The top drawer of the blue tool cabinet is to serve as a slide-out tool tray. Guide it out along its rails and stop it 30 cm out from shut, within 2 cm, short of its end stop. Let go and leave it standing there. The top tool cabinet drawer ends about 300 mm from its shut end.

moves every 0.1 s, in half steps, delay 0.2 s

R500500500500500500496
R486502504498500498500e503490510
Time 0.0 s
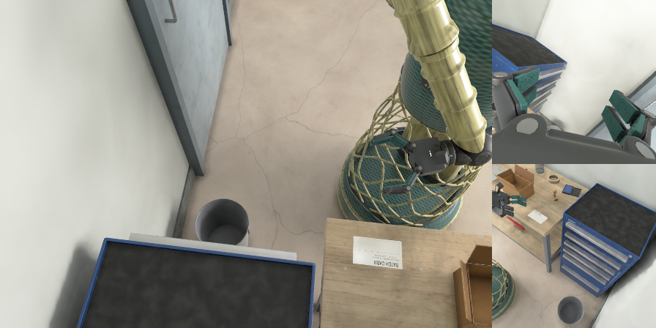C562 R565729369401508486485474595112e563629419

R467506509495498493494e507474523
R444510514492498487500e484472539
R424514517491498483496e443484553
R410520519489496479500
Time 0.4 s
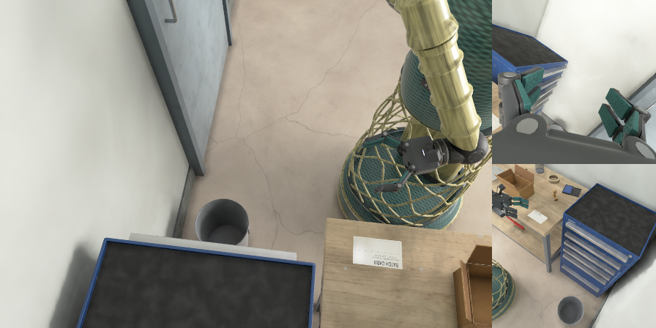C562 R558731370402512485483478596103e562625424

R404522520486496476496
R402522523486496474500
R402520521486494474496
R404522518484494474500
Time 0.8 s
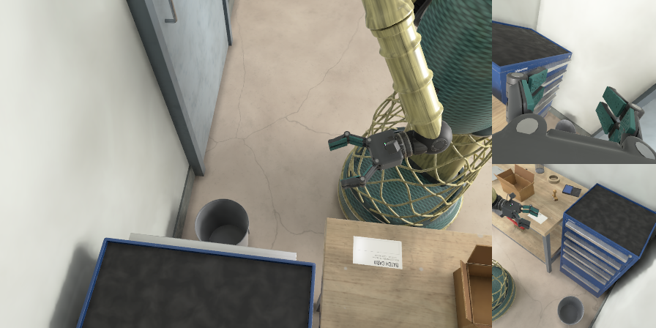C562 R537735375406527481478491597095e542625440

R403524516484496474496
R403526514484494472500
R403526512481494470496
R405524512481494470500e421540623
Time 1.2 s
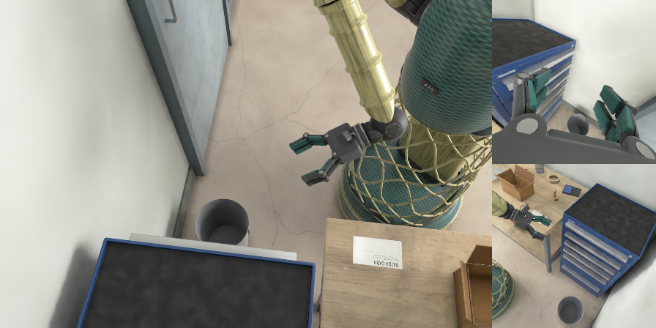C562 R516741378413543474474508596086e520630464

R408526510481494470495e431544621
R416524504481494468500
R421524502481494468496
R425524499481494468500
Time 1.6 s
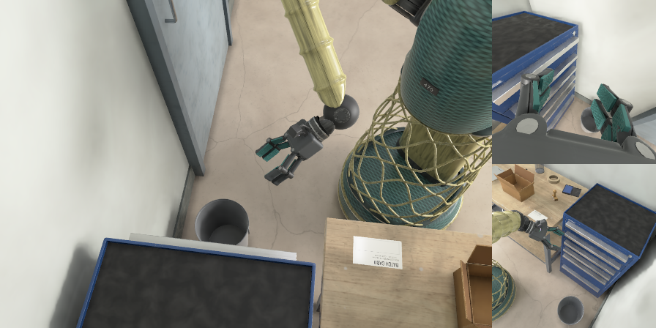C562 R495747380426557464475527593077e504640490

R433524496481494470496
R438522493481494470500
R442522490479494469496
R447524486479492469500
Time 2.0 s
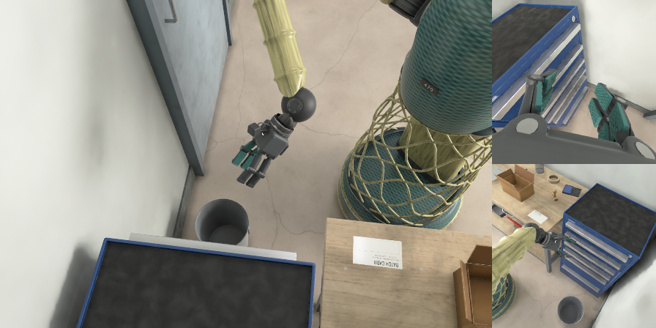C562 R480752379442567453480545587068e495653508

R453522483481492470496
R461522480481494470500
R466520477479494469496
R472520476481494468500
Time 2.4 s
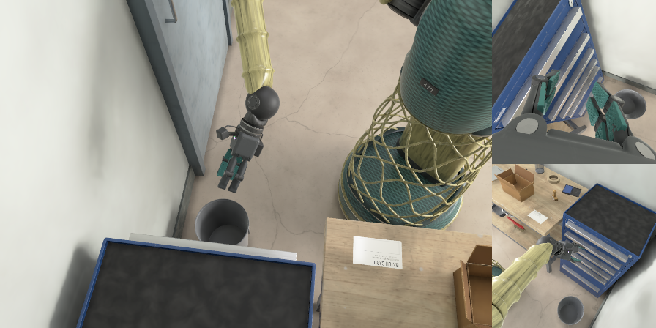C562 R469758375461570441489560579060e490663517

R476520473481494470500e493514491
R483518470482496472500
R490516471484496474500
R494512477487496480500
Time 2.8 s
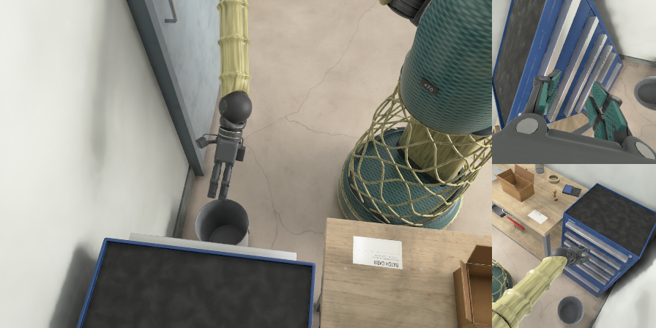C562 R464763370479568430502572570056e488667516

R495508481490498485500
R496504488493498491500e493516497
R499502496e496508501
hold
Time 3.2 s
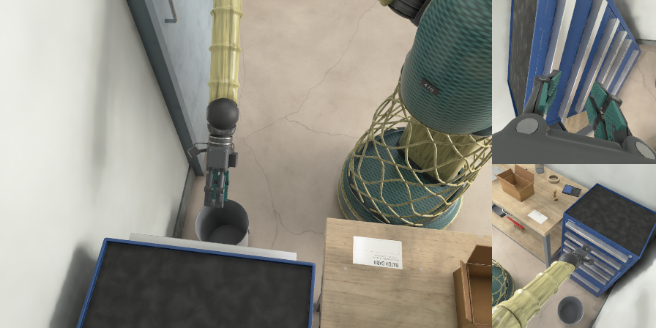C562 R463765366489565424509576564056e487669513

hold
hold
hold
R497504480494500501500e496510486
R496510460486500502500e484542486
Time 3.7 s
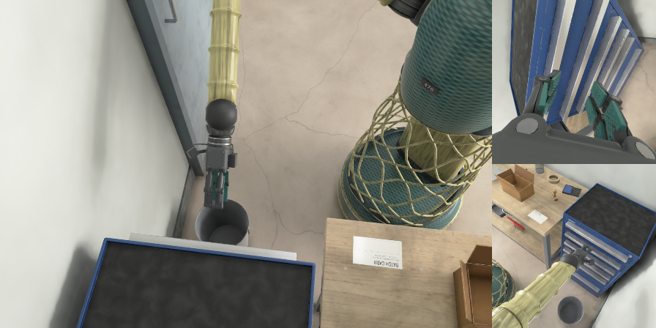C562 R463765366489564424509577564056e487669513

R497516450482500503500e470588502
R495514450480500503500e466618515
R491512455480500503500e470626515
R491510453478500503500e475630512
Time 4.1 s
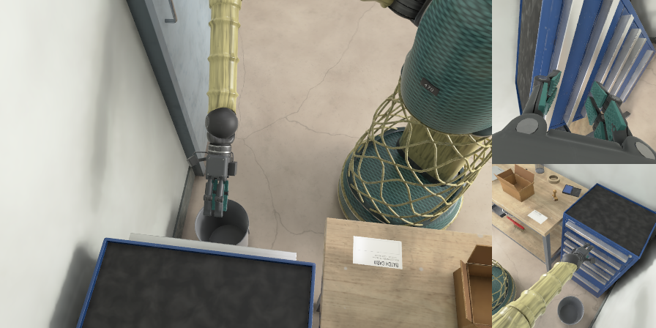C562 R462767357489556418508583556056e482684512

R493510451476500504500e482630505
R493512451476500504500e488632500
R491510453480502503500e491618493
R491508453484502502500
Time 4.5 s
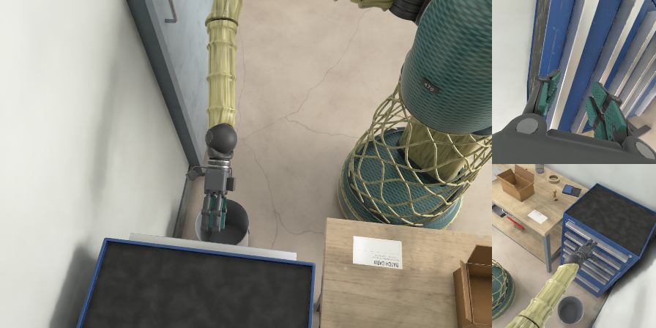C562 R460770346488543411506590543056e478709511

R496512462490500501500
R496498474494500503460
R501502490498502502460
R501500494500502500460
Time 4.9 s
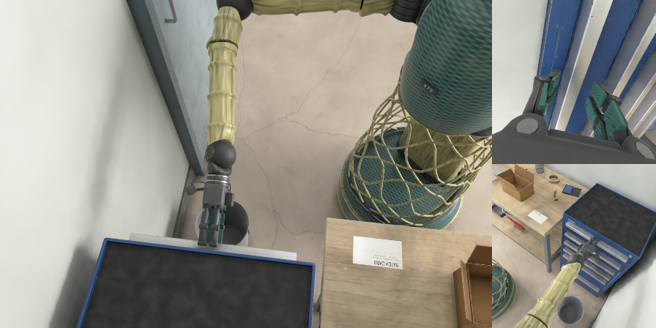C562 R458771338487535407505594534056e478721507

R499502496500500500470
hold
hold
R501502504
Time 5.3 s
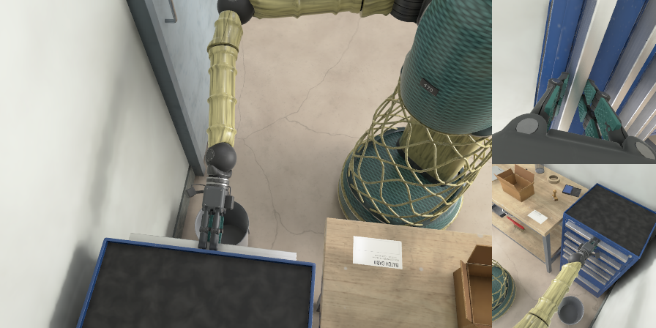C562 R458771337486534407506594533028e478723507

R504502514
R507502531
R509502549
R512502569
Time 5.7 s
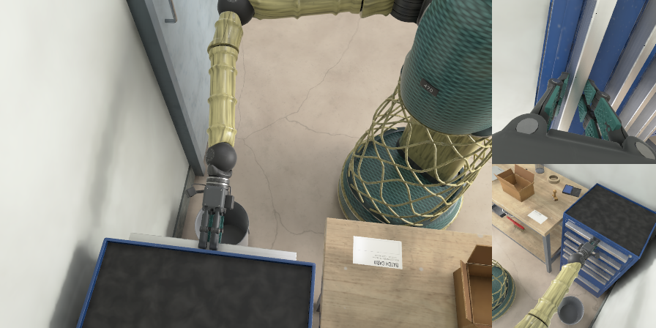C562 R459771338486533407506594533028e478725510

R514502583
R516502591
R516502595
R516502597
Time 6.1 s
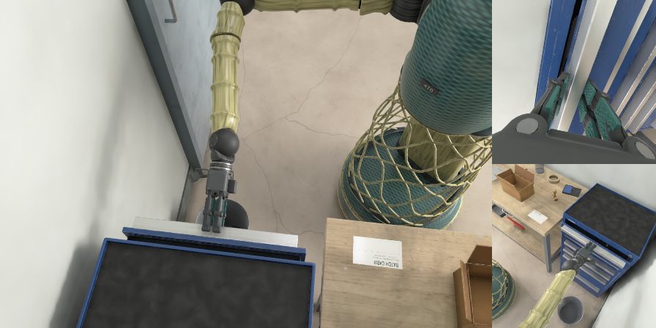C562 R461771354486533407506594532028e480726527

R517502599
R519502598
R518502596
R518502596
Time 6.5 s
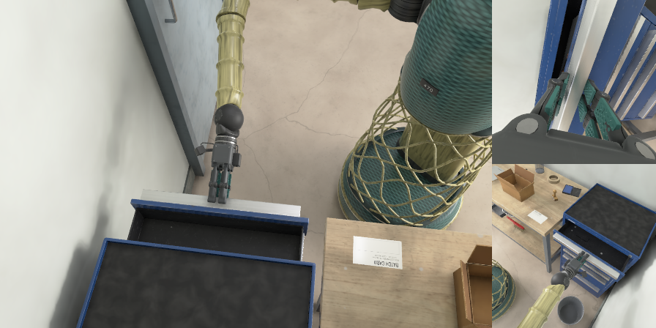C562 R464771375486533407505594532028e486724548

R518504594
R517504586
R515504577
R513504561
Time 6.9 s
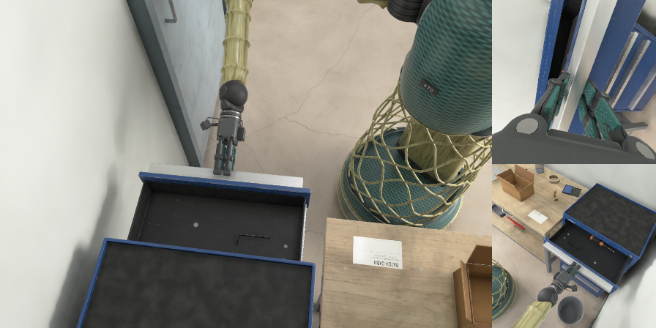C562 R467771397486533406505595532028e494719567

R511504547
R508504529504500501500
R507504517
R505504507
